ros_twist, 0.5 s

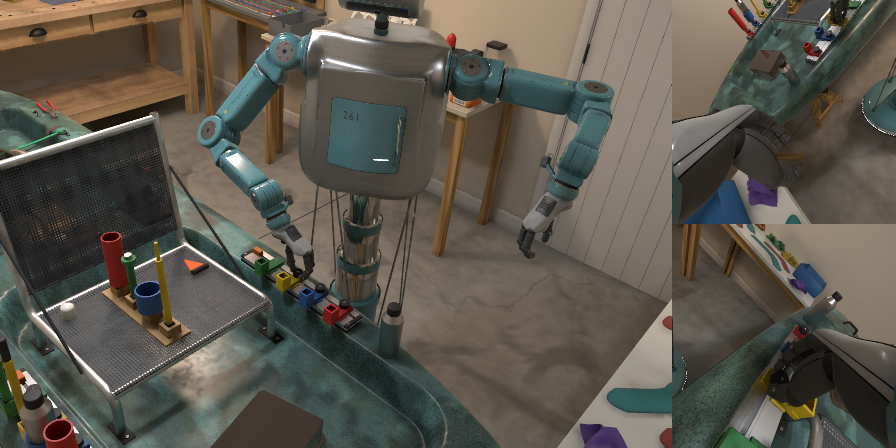R 360 -109 31, 0 0 -100, 45 89 0, 20, tips 16 29 124, 24 63 125, 6 65 126. L 364 459 247, -24 20 -95, -73 61 31, 40, tips 15 -19 124, 24 -74 125, 6 -74 126. Base. Camera 1637 217 1066, -82 -15 -55, -22 97 6

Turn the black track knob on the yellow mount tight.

right_twist: {linear: {x: -0.001, y: 0.000, z: 0.000}, angular: {x: 0.00, y: 0.00, z: -0.20}}
right_gripper: {position: 0.026}
right_thumb: {thumb_x: 0.000, thumb_y: -0.031, thumb_z: 0.007}
right_index: {index_x: 0.002, index_y: 0.015, index_z: 0.003}
right_middle: {middle_x: 0.001, middle_y: 0.023, middle_z: 0.006}
left_twist: {linear: {x: 0.000, y: 0.000, z: 0.000}, angular: {x: 0.00, y: 0.00, z: 0.00}}
left_gripper: {position: 0.040}
left_thumb: {thumb_x: 0.000, thumb_y: 0.000, thumb_z: 0.000}
left_index: {index_x: 0.000, index_y: 0.000, index_z: 0.000}
left_middle: {middle_x: 0.000, middle_y: 0.000, middle_z: 0.000}
cmd_vel: {linear: {x: 0.000, y: 0.000}, angular: {z: 0.000}}
